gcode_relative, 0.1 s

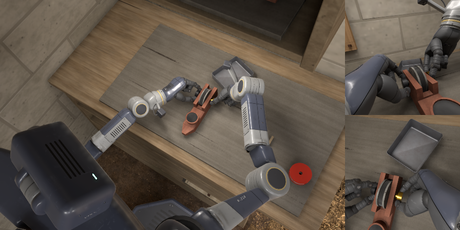R 579 19 60, -51 56 -65, 80 2 -60, 8, tips 16 31 124, 15 66 125, 7 44 69, -9 40 61, -21 40 55. L 572 97 63, 46 -56 -69, -84 -2 -55, 12, tips 15 -27 124, 15 -64 126, 6 -44 68, -10 -41 60, -21 -40 54. Base. Camera 96 -312 1165, 28 35 -89, 56 -82 -14

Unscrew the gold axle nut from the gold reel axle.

T1 G91 G1 X0.4 Y-0.7 Z0.7 A0.3 B-6.4 C0.0 S0.0
T1 M100 (middle) 0.0 0.0 -1.0
T1 M100 (little) 0.0 0.6 -1.4
T2 G91 G1 X-0.1 Y0.5 Z-0.4 A-0.3 B6.9 C-0.1 S0.0
T2 M100 (middle) 0.1 -0.1 -1.8
T2 M100 (ring) 0.1 -0.9 -1.4
T2 M100 (little) -0.3 -1.3 -2.0
